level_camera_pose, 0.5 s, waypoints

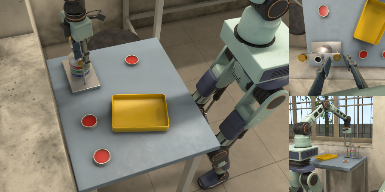R -180 774 788, -1 100 0, 60 1 -80, 48. Base. Camera 929, 4 78 63, 100 -5 0
R455694447499600500560501420048 B500500500

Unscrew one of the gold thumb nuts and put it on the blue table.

R455696447
